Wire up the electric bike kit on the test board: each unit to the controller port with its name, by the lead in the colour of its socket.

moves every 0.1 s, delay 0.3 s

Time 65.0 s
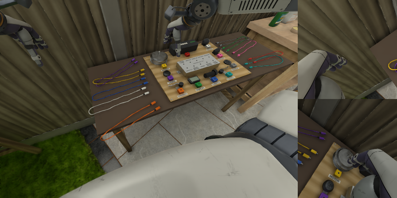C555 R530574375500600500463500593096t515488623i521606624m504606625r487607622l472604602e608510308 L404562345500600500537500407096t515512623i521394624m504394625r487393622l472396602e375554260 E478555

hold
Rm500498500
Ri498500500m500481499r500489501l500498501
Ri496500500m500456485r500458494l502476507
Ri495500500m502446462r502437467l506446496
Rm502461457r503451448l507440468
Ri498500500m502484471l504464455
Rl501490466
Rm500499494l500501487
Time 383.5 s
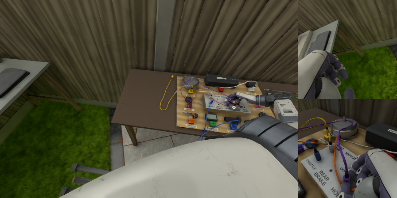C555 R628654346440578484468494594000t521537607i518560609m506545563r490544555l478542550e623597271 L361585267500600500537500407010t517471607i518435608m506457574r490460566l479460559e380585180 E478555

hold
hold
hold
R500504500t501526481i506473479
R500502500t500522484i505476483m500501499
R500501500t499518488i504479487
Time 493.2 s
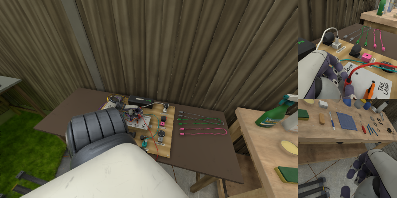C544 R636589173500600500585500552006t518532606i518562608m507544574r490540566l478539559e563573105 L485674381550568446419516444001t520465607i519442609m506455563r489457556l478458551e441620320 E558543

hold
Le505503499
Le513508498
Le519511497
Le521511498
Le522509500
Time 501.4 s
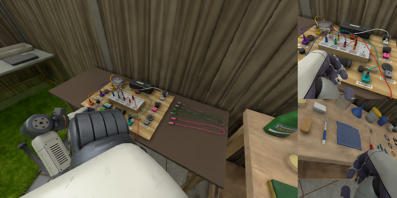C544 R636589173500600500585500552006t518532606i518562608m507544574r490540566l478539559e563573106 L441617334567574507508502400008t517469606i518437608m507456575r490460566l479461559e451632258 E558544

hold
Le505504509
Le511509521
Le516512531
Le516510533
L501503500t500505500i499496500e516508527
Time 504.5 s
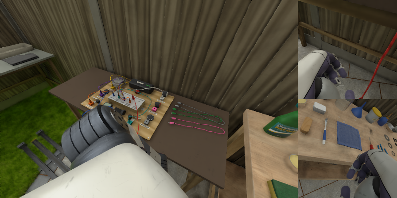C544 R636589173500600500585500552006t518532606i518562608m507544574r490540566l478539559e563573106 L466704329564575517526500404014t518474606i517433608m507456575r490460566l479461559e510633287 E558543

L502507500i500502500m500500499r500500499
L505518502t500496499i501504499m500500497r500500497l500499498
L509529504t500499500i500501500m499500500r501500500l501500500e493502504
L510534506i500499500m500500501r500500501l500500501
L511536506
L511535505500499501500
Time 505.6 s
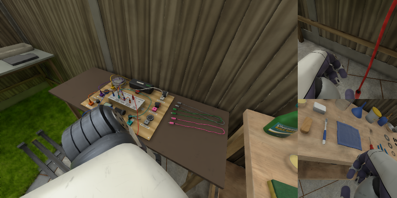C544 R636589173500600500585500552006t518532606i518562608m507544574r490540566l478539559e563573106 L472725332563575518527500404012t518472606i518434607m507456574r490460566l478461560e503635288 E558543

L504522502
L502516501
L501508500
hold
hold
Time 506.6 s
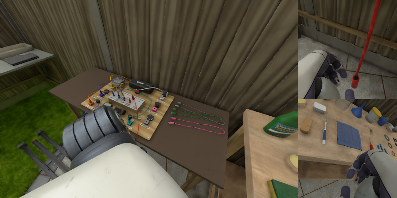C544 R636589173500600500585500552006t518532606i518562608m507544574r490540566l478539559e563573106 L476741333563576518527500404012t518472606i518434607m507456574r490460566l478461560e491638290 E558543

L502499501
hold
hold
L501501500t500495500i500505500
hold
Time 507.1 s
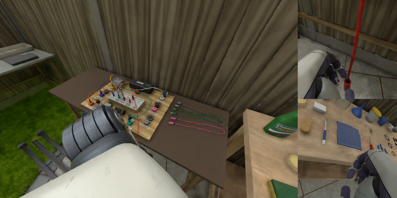C544 R636589173500600500585500552006t518532606i518562608m507544574r490540566l478539559e563573106 L480739334563576518527500404012t518472606i518434607m507456574r490460566l478461560e495637290 E558543

L500501500i501505500
Li501505500
L500497500t500499500i501505500
L499493500t500498500i500505500
L497486499t500497498i500504498
L493480498t502485491i503514490m500500497r500500497l501500498e516496501
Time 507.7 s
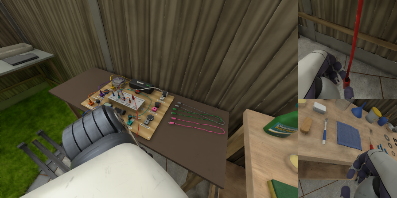C544 R636589173500600500585500552006t518532606i518562608m507544574r490540566l478539559e563573106 L480739334563576518527500404004t518467606i518440608m507456574r490460566l478461560e495637290 E558543

L490474496t503475483i505522482e518495501
L487472496t504473481i506524480m500500497r500500497l501499497e515495500
L491481497t504471480i506526479m500500497r500500497e509497499
L497492499t504471479i506527478m500500497l501500498
Lm500500497r500500497l500500498
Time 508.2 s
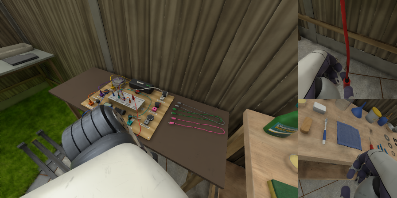C544 R636589173500600500585500552006t518532606i518562608m507544574r490540566l478539559e563573106 L477732333563576518527500404002t518466606i519443608m507456572r490460564l479461558e501635290 E558543

Li507527477m500500497l500500498
Lm500500497r500499497l500500498
hold
Lm500500497r500499497l500499498
L499501500
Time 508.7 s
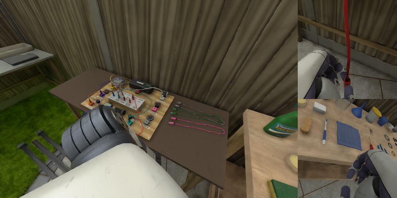C544 R636589173500600500585500552006t518532606i518562608m507544574r490540566l478539559e563573106 L475727333563576517527500404001t518465607i519442608m507456567r490460560l479460555e504634289 E558543

hold
L499501500m500499499r500499499l500499499
hold
hold
R500498500 L500498500
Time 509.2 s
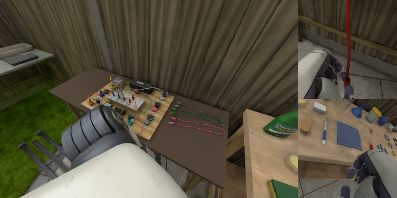C544 R636589173500600500585500552006t518532606i518562608m507544574r490540566l478539559e563573106 L475727333563576518527500404001t519465607i518442608m507456563r490459557l478459552e503635289 E558543

R500492500e500492500 L500492500e500493500
R500484500e500484500 L500484500e500484500
R500477500e500477500 L500477500e501477499
R500472500e502476501 L500472500e504475499
R500472500e502476501 L500472500e504476499
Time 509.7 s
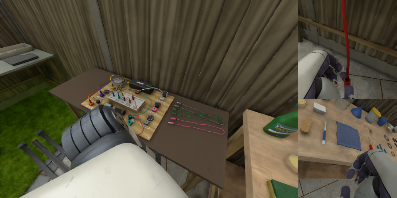C544 R636589173500600500585500552006t518532606i518562608m507544574r490540566l478539559e563574106 L475727333563576518527500404001t519465607i518442608m507455563r490458556l478458551e503635289 E558544

R500476500e501477500 L500475500e501477500
R500479500e499477500 L500478500e499478500
R500479500e499478500 L500479500e499478500
R500478500e500478500 L499478500e499478500
R500479500e500478500 L500479500e499478500
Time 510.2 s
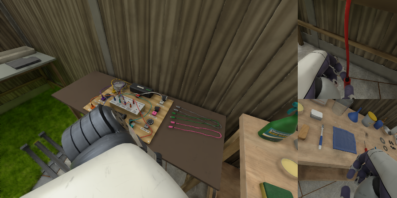C544 R636587173500600500585500552006t518532606i518562608m507544574r490540566l478539559e564574106 L475725333563576517527500404001t519465607i518442608m507455563r490458556l478458551e505635289 E558543

R500483500e498479499 L500483500e496479501
R500490500e497485499 L500490500e495485501
hold
hold
hold
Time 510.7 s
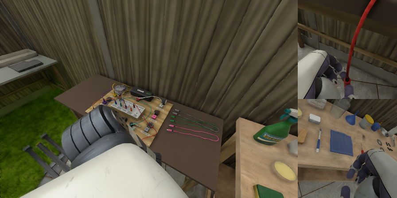C544 R636588173500600500585500552006t518532606i518562608m507544574r490540566l478539559e564574106 L475727333563576518527500404001t519465607i518442608m507455563r490458556l478458551e504635289 E558543

hold
hold
L491491498
L481482496
L473476494t502473478i507528476r500499499
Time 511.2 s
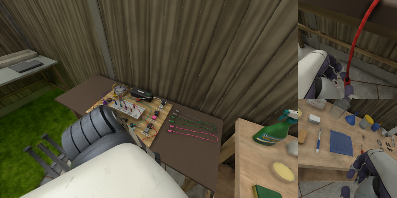C544 R636589173500600500585500552006t518532606i518562608m507544574r490540566l478539559e563573106 L475727333563576518527500404001t519465607i518442608m507455563r490458556l478458551e503635289 E558543

L472473494
L473467496e498500502
L474460499e500499505
L478453504e504497509
L482448507e506497511
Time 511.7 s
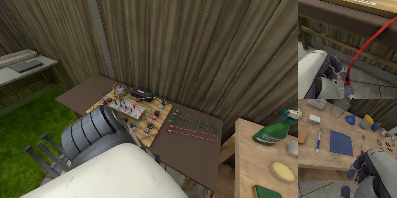C544 R636589173500600500585500552006t518532606i518562608m507544574r490540566l478539559e563573106 L465717331563576517527500404001t519465607i518442608m507455563r490457556l478458551e502635288 E558543

L484445509e505496514
L485444509e502497517
L488444511e502496519
L493445513e503495519
L503447519500499499500e510491519
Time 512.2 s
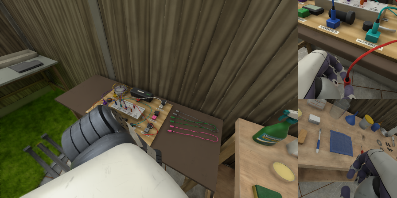C544 R636589173500600500585500552006t518532606i518562608m507544574r490540566l478539559e563573106 L455693333563576517527500404001t519465607i518442608m507455563r490457556l478458551e504634292 E558543

L513452525500498500500e518489514
L525458530501497500500e529483517
L532463532501496500500e536476522
L536466533500496499500e539468526
L536469533500496499500e539463527
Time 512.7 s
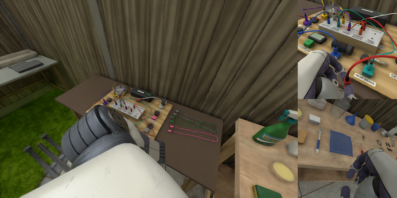C544 R636589173500600500585500552006t518532606i518562608m507544574r490540566l478539559e563573105 L455668342562576519529500404001t519465607i518442608m507455563r490457556l478458551e509630301 E558543

L535471535500497500500e538458527
L533473537500497500500e536456524
L530477541500496500500e532451526
L527482544500496500500e527454522
L523487547500496500500e520462516
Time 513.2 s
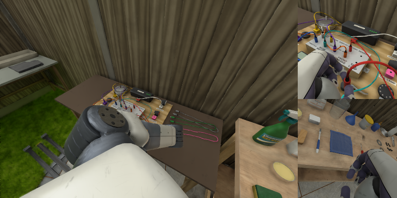C544 R636589173500600500585500552006t518532606i518562608m507544574r490540566l478539559e563573106 L473652359561576523535500406001t519465607i518442608m507455563r490457556l478458551e528615313 E558543

L519492550500496500500e513472510
L516496551500496500500e508478510
L514498551500496501500e504481511
L513500551500496501500e501484512
L512500551500496500500e498486513
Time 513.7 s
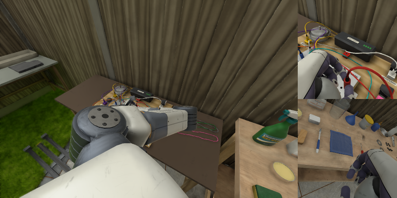C544 R636589173500600500585500552006t518532606i518562608m507544574r490540566l478539559e563573106 L485645382559576526541500409001t519465607i518442608m507455563r490457556l478458551e539595322 E558543

L507503550500497500500e492491516
L502506547501497500500e487495518
L494511543e482501520
L488513539500498501500
L482515534t501473478i507528475
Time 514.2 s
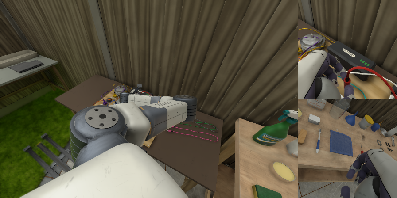C544 R636589173500600500585500552006t518532606i518562608m507544574r490540566l478539559e563573106 L490645407558576529546499411001t519465607i518442608m507455563r490457556l478458551e539587329 E558543

L480516530e471518515
L478518527
L477518526
L477518525t504474480
L479520523t507478486i506527478
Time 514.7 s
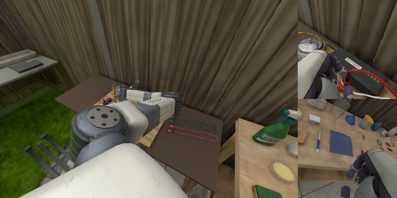C544 R636589173500600500585500552006t518532606i518562608m507544574r490540566l478539559e563573105 L483652424557577530547500412001t517464607i518441609m507455563r490457556l478458551e527591338 E558543

L485523518
L490526511
L495526505e483511501
L498524501e488509499
L500515500t511479487
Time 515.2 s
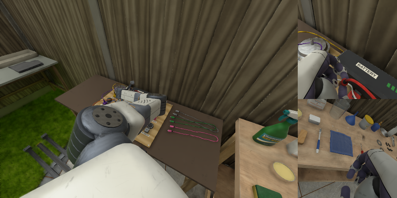C544 R636589173500600500585500552006t518532606i518562608m507544574r490540566l478539559e563573105 L474663436557577530547500412000t509461602i519444606m507455563r490457556l478458551e511598344 E558543

hold
hold
hold
Lt512478486
hold
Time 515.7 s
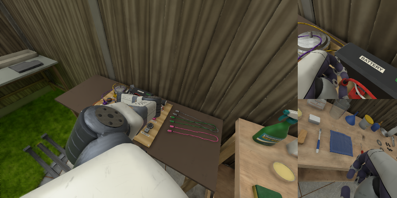C544 R636589173500600500585500552006t518532606i518562608m507544574r490540566l478539559e563573105 L473670436556577531548500412000t510461603i519444606m507455563r490457556l478458551e506602344 E558543

hold
L501500500
hold
hold
hold
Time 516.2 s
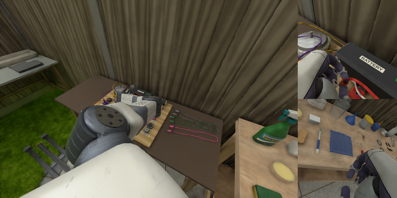C544 R636589173500600500585500552006t518532606i518562608m507544574r490540566l478539559e563573106 L473670436556577531548500412000t511461603i519443607m507455563r490457556l478458551e506602344 E558543

Lt512481489i505523482
L500499500t512484493i504520486
Lt511487494i503518488
Lt509489496i503515491m500499499l500500499
Lt505493498i502511493m500499498r499499498l500499498
L500501500t502496499i501507496
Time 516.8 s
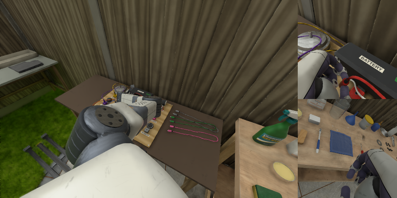C544 R636589173500600500585500552006t518532606i518562608m507544574r490540566l478539559e563573106 L473670436556577531548500412000t513463604i519443607m507455563r490457556l478458551e506602344 E558543

Lr500499500
Lm500500501r500500501l501500501
Ll501501501
Lt499494497m500501501
hold
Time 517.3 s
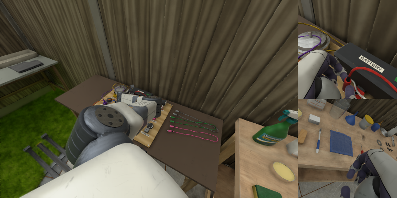C544 R636589173500600500585500552006t518532606i518562608m507544574r490540566l478539559e563573106 L473670436556577531548500412003t520466607i519444608m507454561r490456554l478457549e506602344 E558543

hold
hold
Lt500493497
L500501501501501498500t501489494i502511493m500500501r500501501l500500501
L501504503502503495500t501485492i503514491
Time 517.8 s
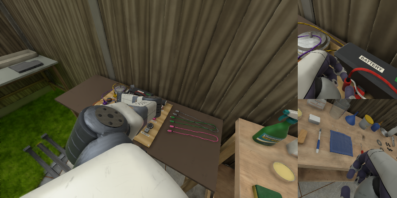C544 R636589173500600500585500552006t518532606i518562608m507544574r490540566l478539559e563573106 L473670436556577531548500412002t519466607i519444608m507455562r490456555l478458550e506602344 E558543

L502509505503505494500t501484492i503515490
L503512506503505493500t501484492i503516490
L504514505503504495500t501484492i503516489
L504513503502502497500
L504511501
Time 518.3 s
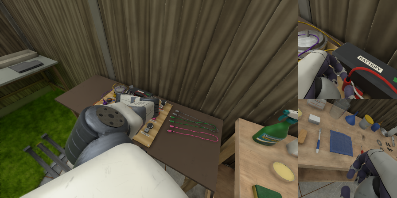C544 R636589173500600500585500552006t518532606i518562608m507544574r490540566l478539559e563573106 L474672438561573530544500410001t519466606i519444607m507455563r490457556l478458551e502604345 E558543

Lt502488495i502513492m500500499r500499499l500500499
Lt502490496i502511493
L500500501
Ll501500500
hold
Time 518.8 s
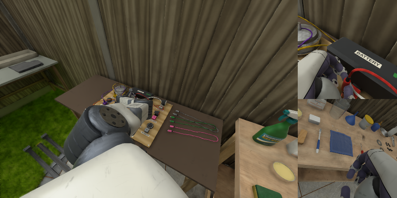C544 R636589173500600500585500552006t518532606i518562608m507544574r490540566l478539559e563573106 L476677439566569530541500409001t518465606i519444608m507455563r490457556l478458551e495607344 E558543

L501500500
L504500501
L508500503500500499500
L510501504500500498500
L510501504501500498500
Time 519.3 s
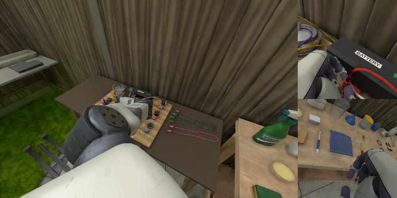C544 R636589173500600500585500552006t518532606i518562608m507544574r490540566l478539559e563573106 L476677439566569530541500409001t518465606i519444608m507455562r490456555l478458550e495607344 E558543

L507501502
L504501501
hold
hold
L500500500
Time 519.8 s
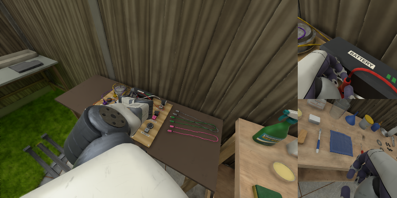C544 R636589173500600500585500552006t518532606i518562608m507544574r490540566l478539559e563573105 L480677440567568530541500409001t518465606i519444608m507455562r490456555l478458550e496607344 E558543

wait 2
L501501499499500501500
L502503499499500503500
L502505499
L501506499
L499506499
L498505498t501487493i503512493m500500501
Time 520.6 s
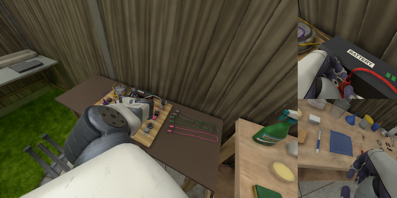C544 R636589173500600500585500552006t518532606i518562608m507544574r490540566l478539559e563573106 L481678440565570530541500409001t518465606i519444608m507455562r490456555l478458550e497607344 E558543

L498504498499500500500t501485492i503514492
Lt501483491i503517490
Lt502481489i504519487
Lt502479488i504521486
Lt503477486i505522484
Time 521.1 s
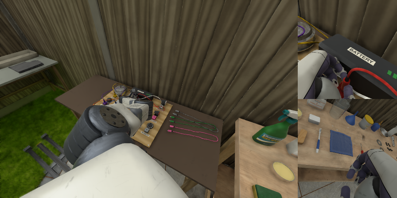C544 R636589173500600500585500552006t518532606i518562608m507544574r490540566l478539559e563573106 L480679440565570530541500409000t518465605i518443608m507455563r490456555l478458550e496607344 E558543

hold
L499503499499501501500
L499503499499503503500
L499503498498503503500
L498503498499502502500
